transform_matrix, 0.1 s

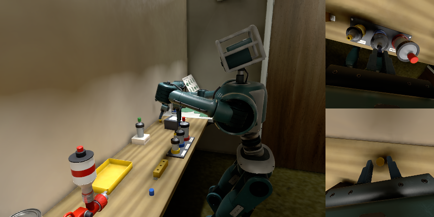R 641 -484 50, 37 10 -92, 26 -97 0, 36. L 367 -69 190, 0 -1 -100, 0 -100 1, 14. Base. Camera 66 1090 606, 32 -91 -28, -95 -32 -5
right matrix: 0.891 0.261 0.372 0.641 0.243 -0.965 0.096 -0.484 0.385 0.005 -0.923 0.050; gripper: 0.036
left matrix: 1.000 0.004 0.003 0.367 0.004 -1.000 -0.005 -0.069 0.003 0.005 -1.000 0.190; gripper: 0.014
base: 0.000 0.000 0.000

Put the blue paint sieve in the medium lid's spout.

right matrix: 0.891 0.261 0.372 0.642 0.242 -0.965 0.096 -0.484 0.385 0.004 -0.923 0.032
left matrix: 1.000 0.004 0.002 0.367 0.004 -1.000 -0.005 -0.070 0.002 0.005 -1.000 0.174; gripper: 0.011
